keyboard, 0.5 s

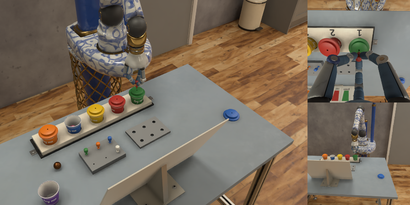R -43 820 1056, 0 100 -1, 99 0 13, 8, tips 0 -11 145, 10 5 145, -11 7 144. Base. Camera 949, 2 66 75, 100 -4 0

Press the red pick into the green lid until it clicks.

> d1 f16 w1 z19
